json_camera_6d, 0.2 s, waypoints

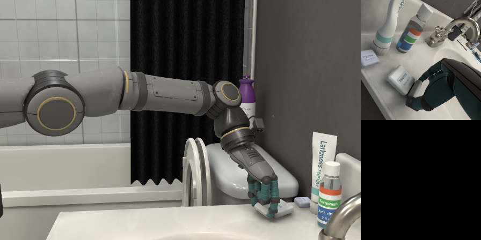R 152 160 678, 11 96 25, 38 19 -91, 25, tips 12 13 104, 12 64 105, 5 38 53. Camera 313, 0 -98 -20
{"arm": {"position": [0.152, 0.160, 0.678], "rotation": [0.920, -0.193, 0.341, 0.376, 0.189, -0.907], "gripper": 0.025, "thumb": [0.012, 0.013, 0.104], "index": [0.012, 0.064, 0.105], "middle": [0.005, 0.038, 0.053]}}

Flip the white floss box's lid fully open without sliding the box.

{"arm": {"position": [0.153, 0.160, 0.678], "rotation": [0.920, -0.193, 0.341, 0.376, 0.190, -0.907], "gripper": 0.029, "thumb": [0.012, 0.009, 0.104], "index": [0.012, 0.067, 0.105], "middle": [0.005, 0.038, 0.053]}}
